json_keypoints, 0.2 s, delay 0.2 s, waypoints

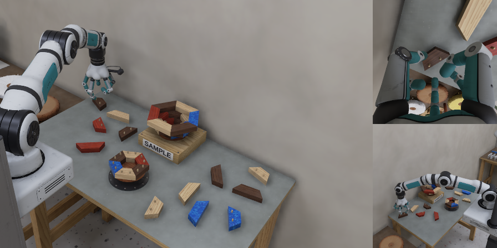R 725 300 70, 0 0 -100, -90 44 0, 61, tips 0 -39 146, 26 -8 108, 23 31 146, -23 31 147, -25 -9 108. Base. Camera -464 -790 1048, 72 39 -58, 52 -85 8
{"arm": {"points": [726.0, 300.6, 189.7, 761.9, 282.2, 69.7, 689.1, 318.1, 69.8], "thumb": [0.0, -38.5, 146.3], "index": [25.7, -8.1, 108.2], "middle": [22.8, 31.5, 146.3], "ring": [-22.5, 31.2, 146.7], "little": [-25.3, -8.6, 108.3]}, "base": [0.0, 0.0, 0.000]}

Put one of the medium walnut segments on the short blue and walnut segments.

{"arm": {"points": [728.9, 303.5, 189.7, 765.7, 285.4, 69.7, 692.4, 321.7, 69.7], "index": [25.8, -8.4, 109.1], "middle": [22.9, 31.5, 146.2], "ring": [-22.7, 30.9, 146.8], "little": [-25.8, -8.7, 108.5]}, "base": [-0.3, 0.8, 0.000]}
